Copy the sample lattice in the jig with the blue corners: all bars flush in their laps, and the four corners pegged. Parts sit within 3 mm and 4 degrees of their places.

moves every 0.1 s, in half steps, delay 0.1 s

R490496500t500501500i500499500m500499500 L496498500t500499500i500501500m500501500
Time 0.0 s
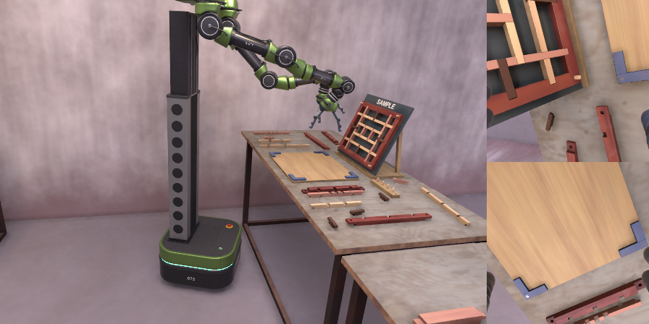C520 R611609701500600500599500485126t500425646i512574647m488574647e547522693 L634608772547588493413548514126t500575645i512426647m488426647e538562787

R502502500500498492500t500509500i500491500m500491500e494526500 L500496500496496496500t500491500i500509500m500509500
R520512498502492482500t500512500i500488500m500488500e478552498 L502496500492488488500t500488500i500512500m500512500
R530512496504478474500t500511500i500489500m500489500e474564498 L502488502490470484500t500489500i500511500m500511500
R532506492504460472500t500510499i500490499m500490499 L496478508490448484500t500489500i500511500m500511500
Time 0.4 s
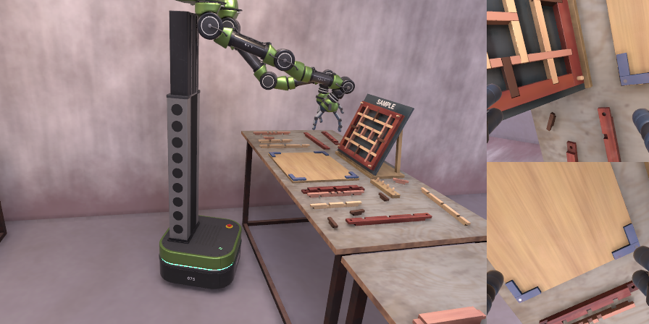C520 R615611701507600501599493489108t500437646i512562647m488562647e544529693 L635608772552585493415552506109t500564646i512438647m488438647e536564788

R528492488504438476500t500511500i500489500m500489500 L490470514490426490500t500489500i500511500m500511500
R520486486504418480500t500511500i500489500m500489500 L484470522492406498500t500489500i500511500m500511500
R508484482504404486500t500512500i500488500m500488500 L478478528492394506500t500489500i500511500m500511500
R496488480502398490500t500511500i500489500m500489500 L474486530490388510500t500489500i500511500m500511500
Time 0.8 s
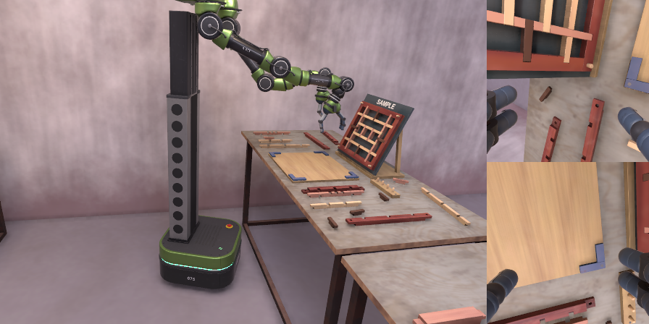C520 R620609699517598510593480530082t500450646i512549647m488549647e541537693 L633603776553584515424554463083t500551646i512451647m488451647e534566787

R482490480500398494500t500511500i500489500m500489500 L472492532488386514500t500489500i500511500m500511500
R468490480496398496500t500512500i500488500m500488500 L468494534486388516500t500489500i500511500m500511500
R454486482494398498500t500512500i500488500m500488500 L466494538480388518500t500489500i500512500m500512500
R444480482490398498500i500493500m500493500 L464492540476390516500t500488500i500512500m500512500
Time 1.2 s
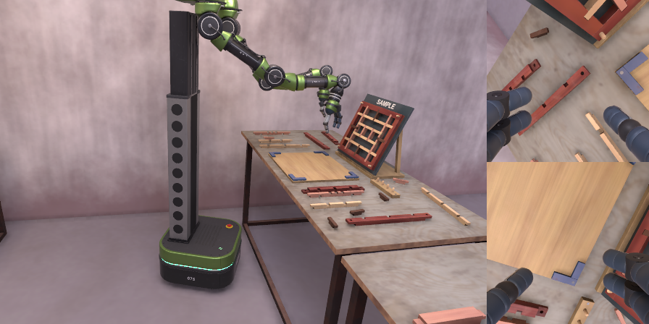C520 R617608696512598519559478577054t500464646i512535647m488535647e533549693 L628603782527589536460544420056t500537646i512464647m488464647e536564788

R436472481488400500500t500509498i500493499m500493499 L464488540472390512500t500495499i500504499m500504499
R432468481484400500500t500504500i500496500m500496500 L462488542470392510500t500484496i500512497m500512497
R428464483482400500500t500508498i500494499m500494499 L460488542468392504500t500495499i500504499m500504499
R428464483480402500500t500516495i500487497m500487497 L458488542468394500500t500488497i500509498m500509498
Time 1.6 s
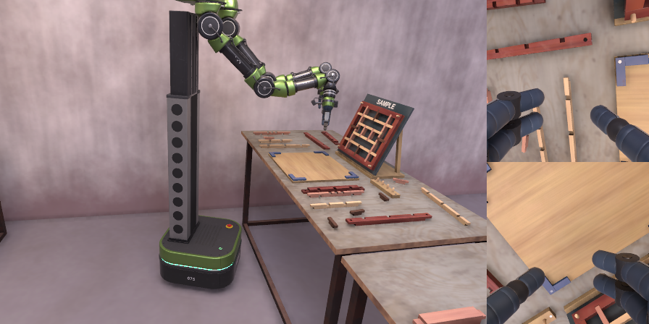C520 R606603693502599515506485599039t500472645i512528646m488528646e521563694 L622601789500596528516528405032t500524644i512475645m488475645e535565794

R432462485480410498500t500504499i500496499m500496499 L456488542468394494500t500505502i500498502m500498502
R438464485480422498500t500494502i500502501m500502501 L456486542470394490500
R448470490484442498500i500506502m500506502 L458488538474400486500
R458476494486464498500 L462488534480412484500i500498500m500498500
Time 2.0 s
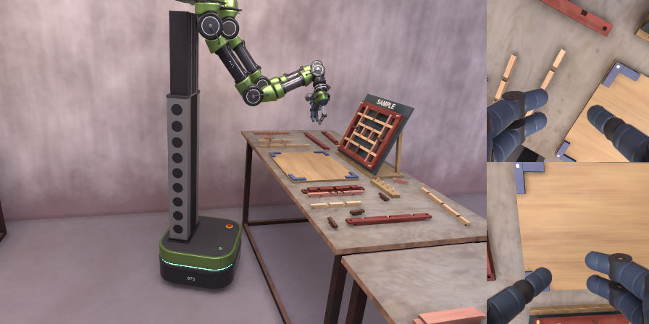C520 R596597690499600504460496592035t500473645i512526646m488526646e509572694 L615599796494599508570510429037t500528646i512473647m488473647e525573799

R474482496492482498500 L470492524486434486500
L480492516490458490500
R494496498
L494496504498492498500
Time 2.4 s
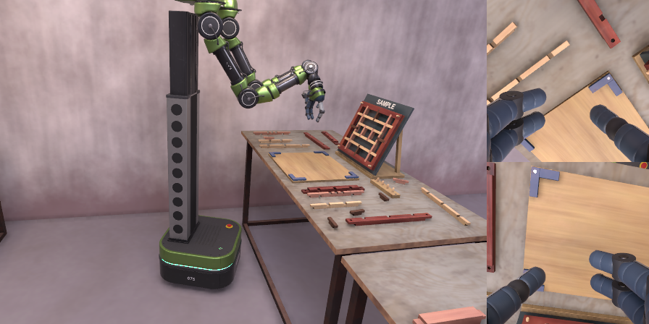C520 R592595690500600500453500588039t500471645i512527647m488527647e506574694 L611598799499600500588500453039t500528646i512473647m488473647e517577800

hold
L496498500
hold
hold
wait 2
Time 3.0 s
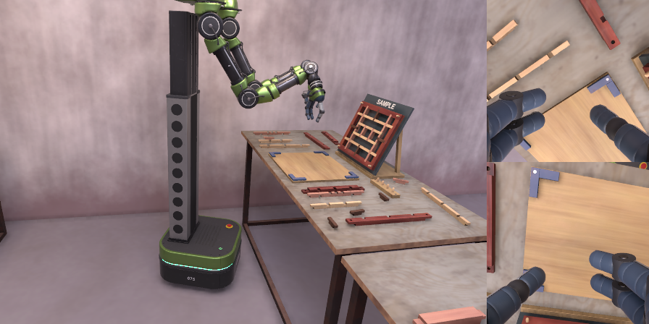C520 R592595690500600500453500588039t500471645i512527647m488527647e506574694 L611598799499600500589500454039t500528646i512473647m488473647e517577800

R498498498
L496496498
R496498498
hold
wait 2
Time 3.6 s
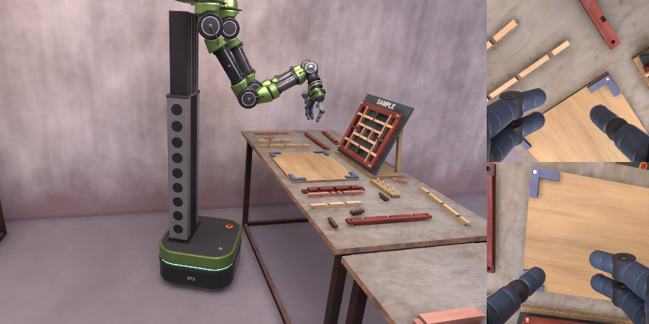C520 R592595690500600500453500588039t500471645i512527647m488527647e506574694 L611598799500600500589500454039t500528646i512473647m488473647e516577800

hold
R498502498 L498502498
R498508498e502510500 L498508498e502510500
R498520498e502522500 L498520498e502522500
R498534500e502536500 L496534500e502536500
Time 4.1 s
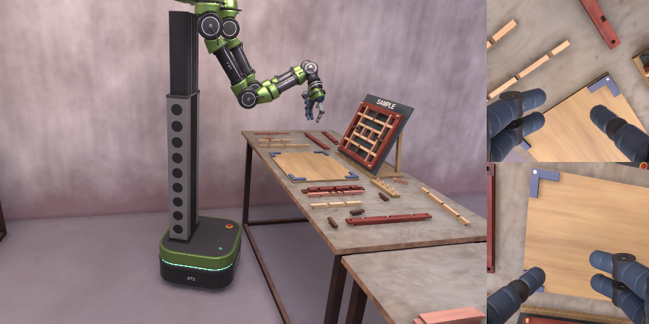C520 R592596690500600500453500588039t500471645i512527647m488527647e506575694 L611600799500600500589500454039t500528646i512473647m488473647e516579800

R498546500e502544500 L498544500e502546500
R498556500e500552500 L498556500e500552500
R498564500e498556500 L498564500e498556498
R498564498e498556500 L498564498e498556498
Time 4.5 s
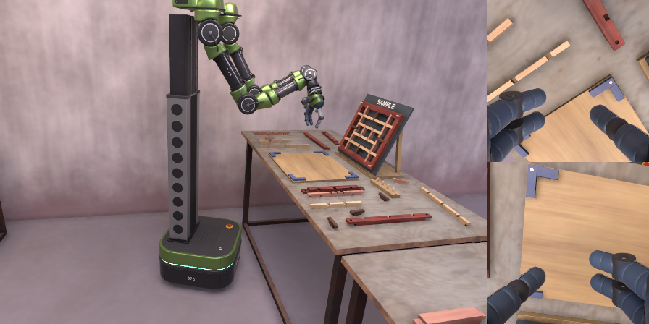C520 R592605690500600500453500588039t500471645i512527647m488527647e505584694 L611609799499600500589500454039t500528646i512473647m488473647e516587800

R496558498e500554500 L496558498e500554498
R496550498e502552500 L496550498e502552500
R498550500e502552500 L498548500e502552500
R498552500e502552500 L498550500e502552500
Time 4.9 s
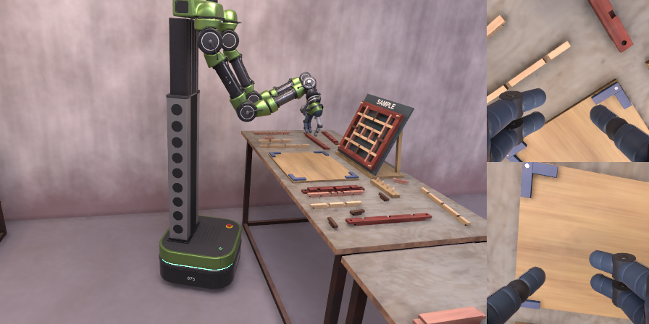C520 R592615690500600500453499588039t500471645i512527647m488527647e505593694 L611618799499600500589500454039t500528646i512473647m488473647e516596800

R498552500e502552500 L498550500e502552500
R498552498e502552500 L498552500e502552500
R498550498e502552500 L498550498e502552500
R498550498e502552500 L498552498e502552500
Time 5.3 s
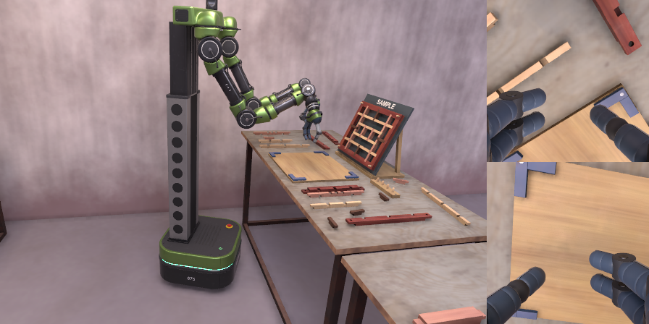C520 R592624690500600500453500588039t500471645i512527647m488527647e505602694 L611627799499600500589500454039t500528646i512473647m488473647e516605800

R498552500e502552500 L498552498e502552500
R498552500e502552500 L498552500e500552500
R498552500e502552500 L498550500e500552500
R498550500e502552500 L498550500e502552500
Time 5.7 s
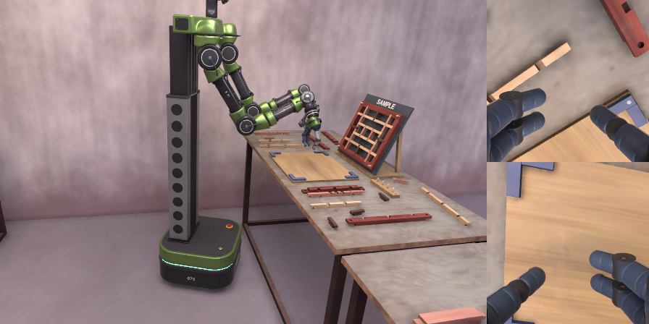C520 R592633690500600500453500588039t500471645i512527647m488527647e505611694 L611636799500600500589500454039t500528646i512473647m488473647e516614800

R498550498e502552500 L498550500e502552500
R498550498e502552500 L498548498e502552500
R498552498e502552500 L498550498e502552500
R498552500e502552500 L498550498e502552500
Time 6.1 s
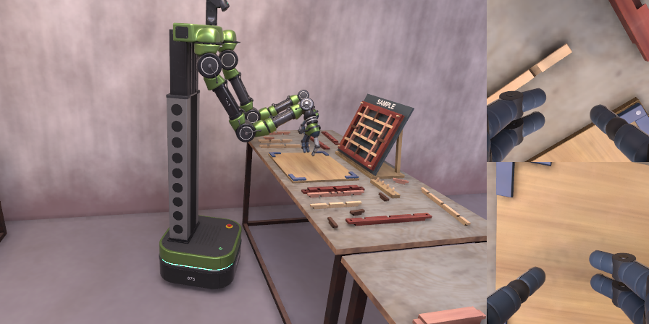C520 R592642690500600500453500588039t500471645i512527647m488527647e505620694 L611645799500600500589500454039t500528646i512473647m488473647e516623800

R498548500e502552500 L498548500e502552500
R496538500e506550502 L498538500e506550500
R498524500e506536500 L498524500e506536500
R498512498
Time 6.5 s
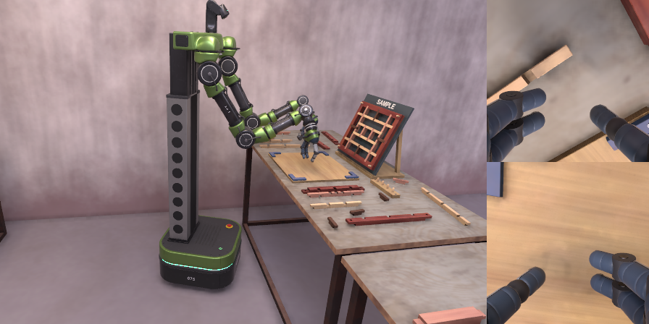C520 R592649690500600500453500588039t500471645i512527647m488527647e506628694 L611652799500600500589500454039t500528646i512473647m488473647e516632800

hold
hold
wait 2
R498500500
B499501497
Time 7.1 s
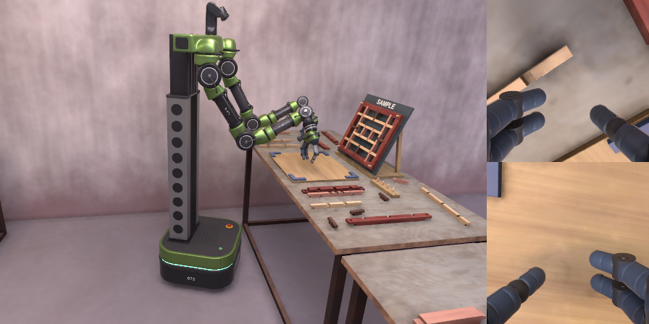C520 R592650689500600500453500588039t500471645i512527647m488527647e506629694 L611653799499600500589500454039t500528646i512473647m488473647e517632800

B498503489
B496506477
B493510466
B491513455
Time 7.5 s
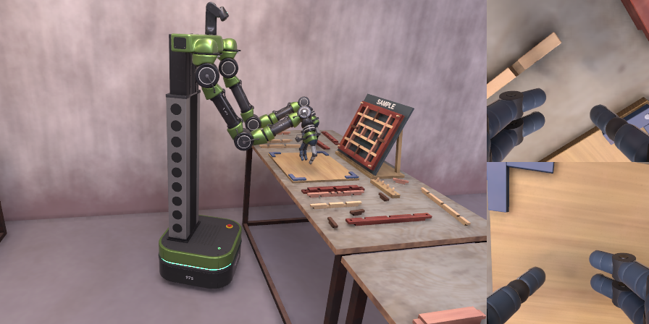C520 R587650683500600500459499591039t500471645i512527647m488527647e501629693 L613653791499600500586500448039t500528646i512473647m488473647e519632799

B489516446
B488519438
L498500500 B487521432
B486522426
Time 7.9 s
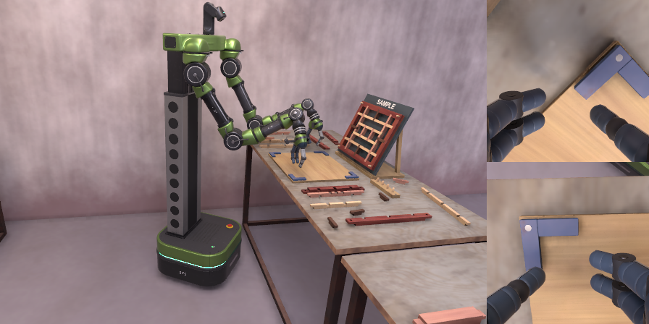C520 R570650668500600501476499597039t500471645i512527647m488527647e487629693 L614653769499600500575500434039t500528646i512473647m488473647e524632793

B485522422
B485523421
B485523421
B485523423
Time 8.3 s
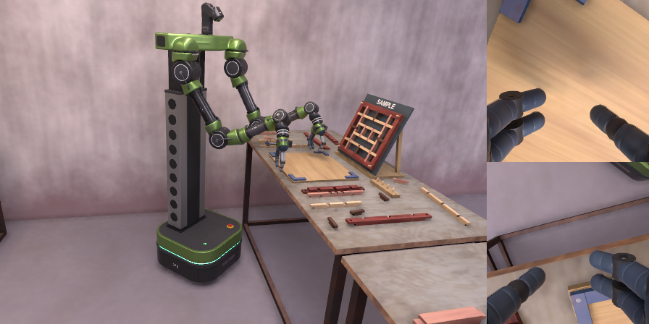C520 R544650652500600501499499600039t500471645i512527647m488527647e470629696 L611653740499600500557500418039t500528646i512473647m488473647e528632785

B486522426
B487521431
B488518438
B490515447
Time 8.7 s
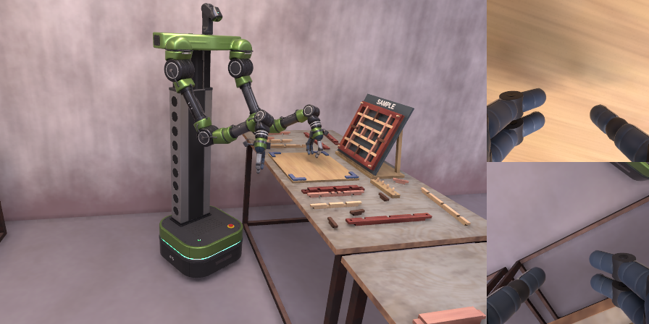C520 R519650643500600501520499598039t500471645i512527647m488527647e455629702 L603653716499600500539500408039t500528646i512473647m488473647e531632777

B492513456
B493510466
B495506477
B498503489
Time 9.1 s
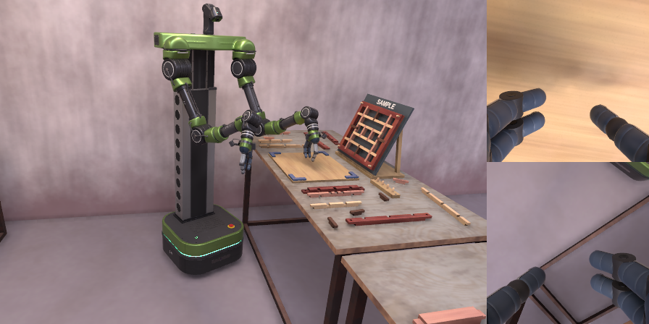C520 R506650641500600501530499595039t500471645i512527647m488527647e448629706 L597653705499600500529500404039t500528646i512473647m488473647e531632773

hold
hold
hold
hold
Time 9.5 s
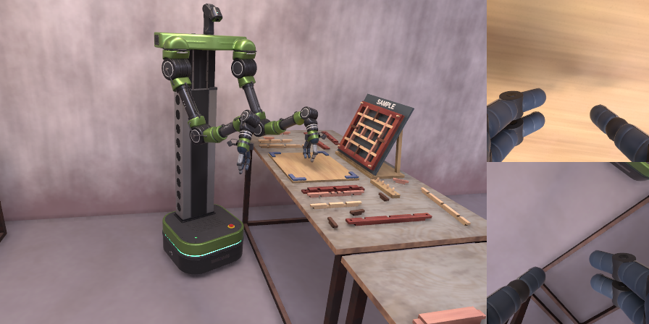C520 R505650641500600501530499595039t500471645i512527647m488527647e448629706 L596653704499600500529500404039t500528646i512473647m488473647e532632772

hold
hold
hold
L500498506500498500500
L504498516500496500500
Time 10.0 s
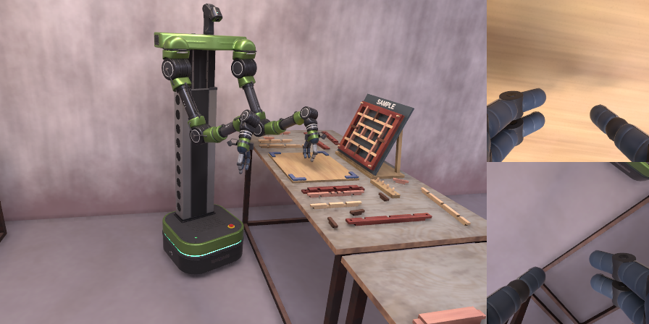C520 R505650641500600501530500595039t500471645i512527647m488527647e448629706 L596653704499600500529500404039t500528646i512473647m488473647e532632772

L516498544500490500500
L527498572500482500500
L541498606500472500500
L554498630500464500500
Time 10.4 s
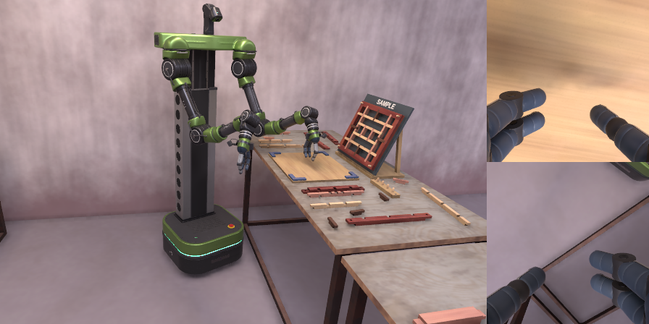C520 R505650641500600501530499595039t500471645i512527647m488527647e448629706 L599653712499600500535500406039t500528646i512473647m488473647e531634777

L561498645500460500500
L563498653501458499500
L564498657501456499500
L564498657501456499500
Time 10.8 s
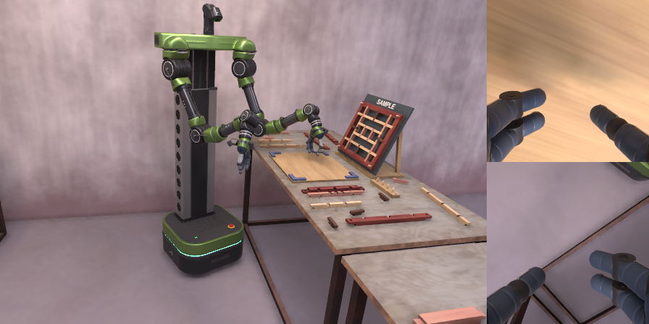C520 R505650641500600501530499595039t500471645i512527647m488527647e448629706 L610653736499600499556500417039t500528646i512473647m488473647e531636786

L564498657501454499500
L563498655501454499500
L563498655501456499500
L563498655503456500500
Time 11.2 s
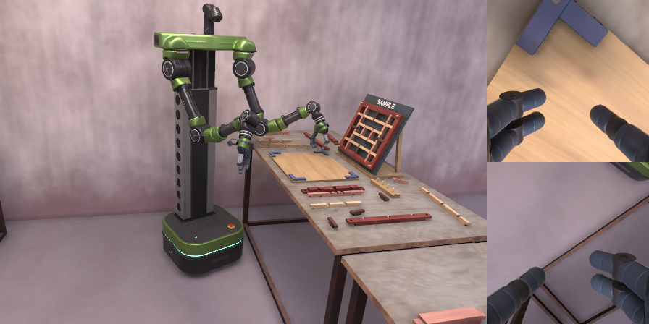C520 R505650641500600501530499595039t500471645i512527647m488527647e448629706 L621653762500600499576500435039t500528646i512473647m488473647e533636793

L564498657503458500500
L564498657501458499500
L564498657501460499500
L563496655501460499500
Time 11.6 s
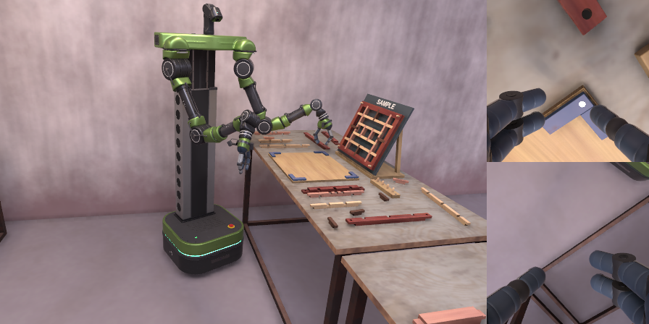C520 R505650641500600501530499595039t500471645i512527647m488527647e448629706 L632653789499600499590500455039t500528646i512473647m488473647e539633800

L563496655501460499500
L563498655501462499500
L563498655501464499500
L563496655501466499500
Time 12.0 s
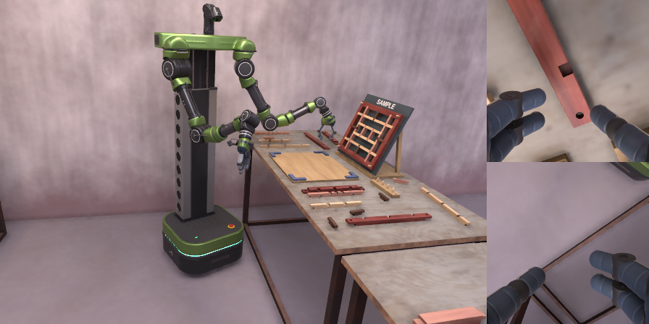C520 R505650641500600501530500595039t500471645i512527647m488527647e448629706 L643653815499600499597500477039t500528646i512473647m488473647e548628809

L563496655501468499500
L563496655501468499500
L564496654501470499500
L561496648501472499500
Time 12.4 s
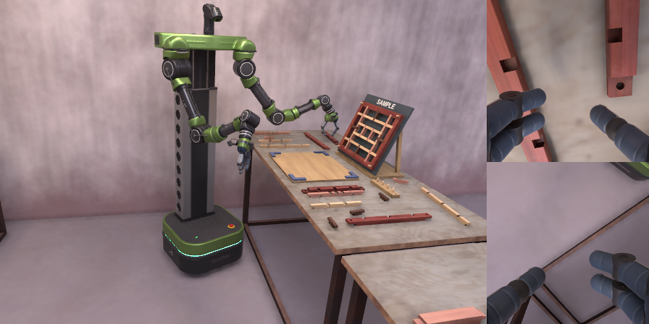C520 R505650641500600501530500595039t500471645i512527647m488527647e448629706 L654653841499600499600501496039t500528646i512472647m488472647e559619819

L554496633501476499500
L544496612503480497500
L530496575503486497500
L517496542
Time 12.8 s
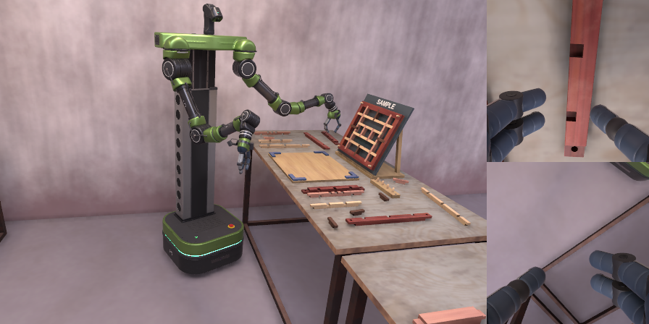C520 R505650641500600500530500595039t500471645i512527647m488527647e448629706 L663653863499600499600501510039t500528646i512472647m488472647e567606829

L507498518
hold
L499498501
hold
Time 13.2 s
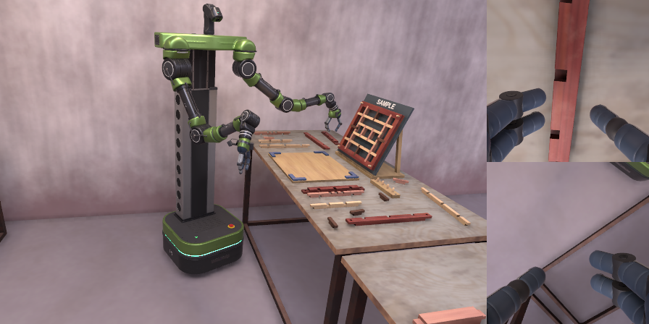C520 R505650641500600501530500595039t500471645i512527647m488527647e448629706 L665653867500600500599500512039t500528646i512472647m488472647e568605830

hold
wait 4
L497506497
L496516496
L494528494
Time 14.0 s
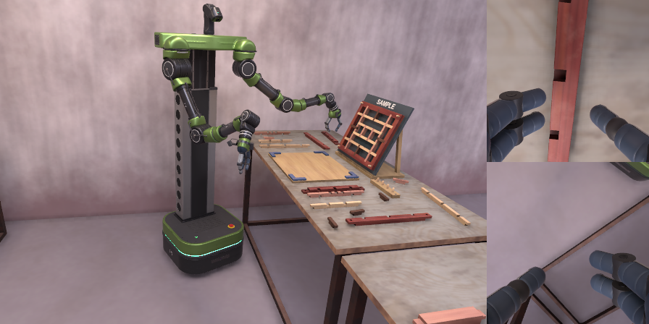C520 R505650641500600500530500595039t500471645i512527647m488527647e448629706 L665654866500600500599500512039t500528646i512472647m488472647e568605830

L493536493
L493542493
L493544496500502500500
L494540497
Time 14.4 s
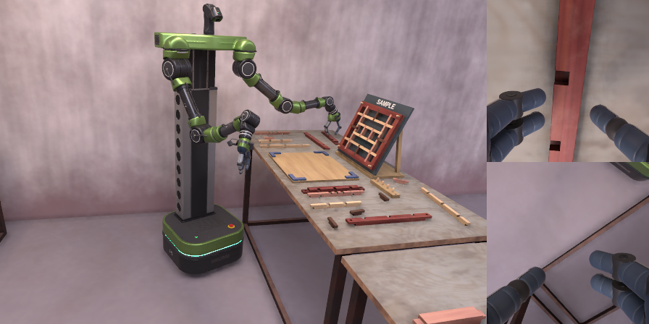C520 R505650641500600501530500595039t500471645i512527647m488527647e448629706 L664661865500600500599500512039t500528646i512472647m488472647e567607829

L496536499
L497526500
L497518500
hold
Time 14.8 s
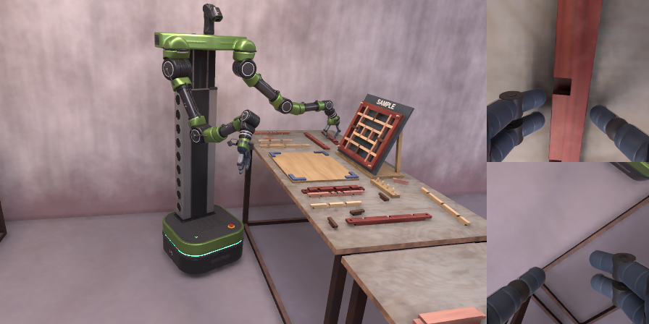C520 R505650641500600500530500595039t500471645i512527647m488527647e448629706 L664666865500600500599500511039t500528646i512472647m488472647e567607829

L497502500
hold
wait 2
Lt500495500i500505500m500505500
hold
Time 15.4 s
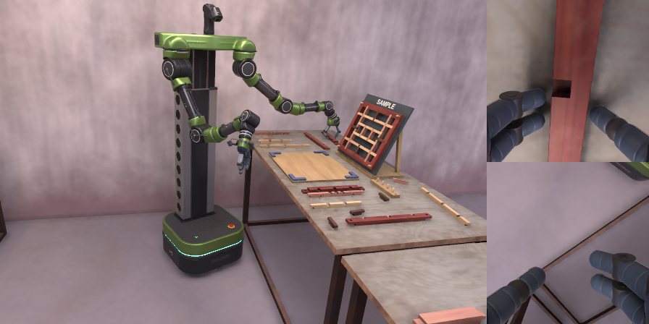C520 R505650641500600500530500595039t500471645i512527647m488527647e448629706 L664667865500600500599500511039t500528646i512473647m488473647e567607829

Lt500494500i500505500m500505500
Lt500494500i500505500m500505500
Lt500499500i500505500m500505500
Lt500499500i500501500m500501500
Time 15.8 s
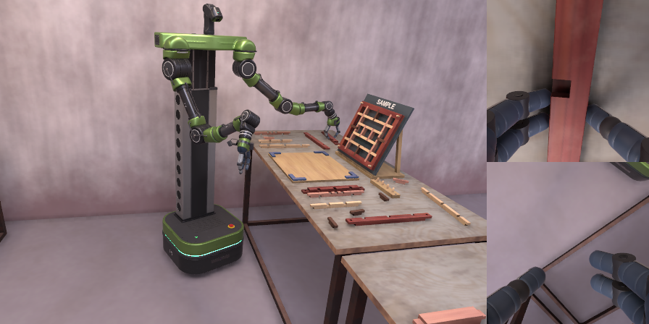C520 R505650641500600500530500595039t500471645i512527647m488527647e448629706 L664667865500600500599500511028t500523646i512479647m488479647e567607829

Lt500491497i500506498m500506498
Lt500482493i500511496m500511496
Lt500477490i500516494m500516494
hold
L497492500i500517494m500516494
L497482500m500517494
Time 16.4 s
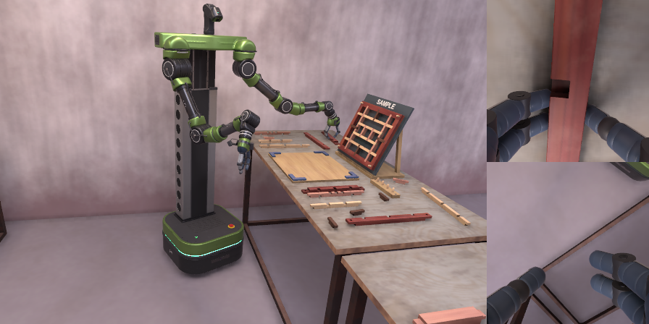C520 R505650641500600500530500595039t500471645i512527647m488527647e448629706 L664667865500600500599500511024t500520645i512479646m488479646e567607829

L496466499t500480492
L493450493
L484440473500502500500
L470436445500508500500
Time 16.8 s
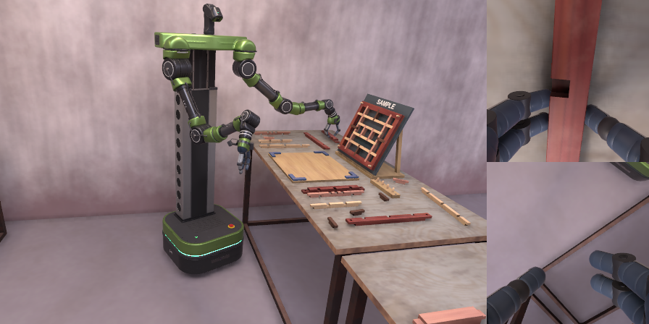C520 R505650641500600500530500595039t500471645i512527647m488527647e448629706 L664662865500600500599500511024t500520645i512479646m488479646e566608828

L452444413500514500500
L434456381500518503500
L423472359500522503500
L417486348500526503500
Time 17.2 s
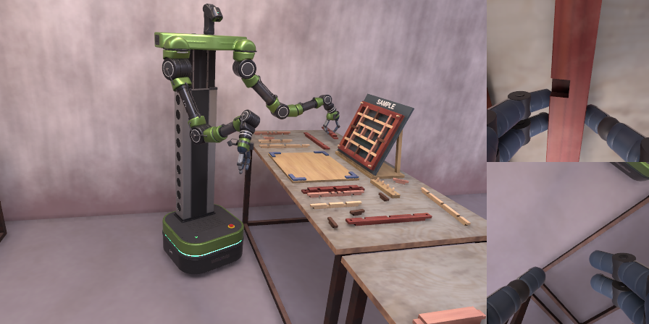C520 R505650641500600500530500595039t500471645i512527647m488527647e448629706 L656653849500600500600500503024t500520645i512479646m488479646e558619820

L415494345500528503500
L415498345500530503500
L415498345500530503500
L415498345500532503500
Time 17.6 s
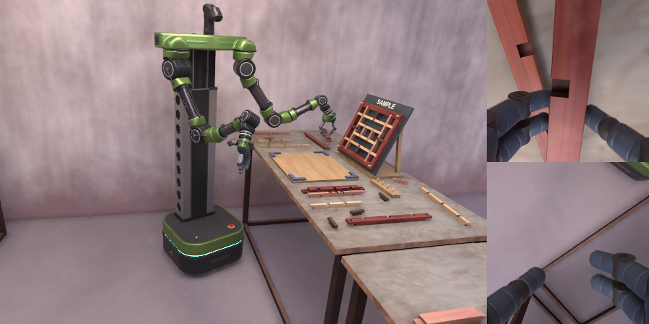C520 R505650641500600501530500595039t500471645i512527647m488527647e448629706 L643652824500600501599501487024t500520645i512479646m488479646e546630808

L416498343500536503500
L416498343500538503500
L416498343500540503500
L415498345500542503500
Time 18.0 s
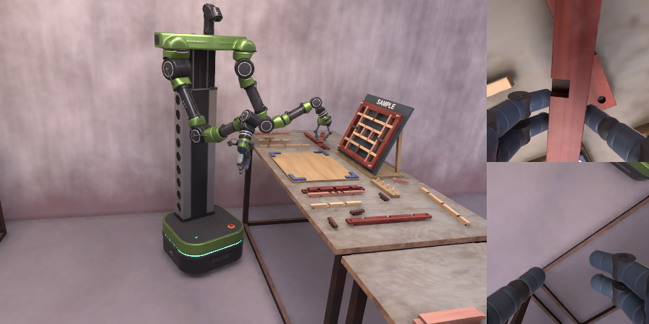C520 R505650641500600500530500595039t500471645i512527647m488527647e448629706 L629652797499600502594502467024t500520645i512479646m488479646e535635800

L416498346500546500500
L416498346500548500500
L416498346500550500500
L416498346499552501500
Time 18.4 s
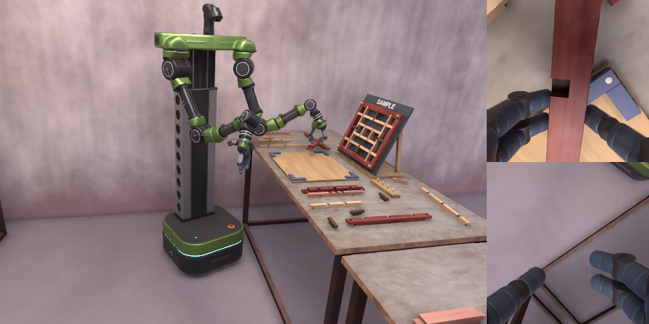C520 R505650641500600500530500595039t500471645i512527647m488527647e448629706 L616652771499600503583502444024t500520645i512479646m488479646e527638794

L416498346499554501500
L416498346499556501500
L416498346500558500500
L416498346500558500500
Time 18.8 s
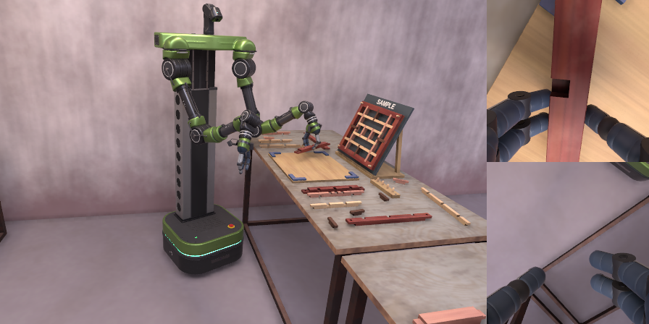C520 R505650641500600500530500595039t500471645i512527647m488527647e448629706 L602652746500600504562503421024t500520645i512479646m488479646e523638788

L417498348499558501500
L417498348499558501500
L417498348499556501500
L417498348497556500500
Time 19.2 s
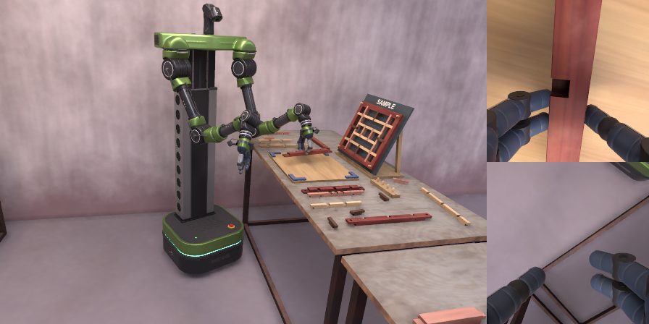C520 R505650641500600500530500595039t500471645i512527647m488527647e448629706 L589652720501600504532504405024t500520645i512479646m488479646e523637780

L417498348497554500500
L417498348497552500500
L423496359499548499500
L432496376499540499500
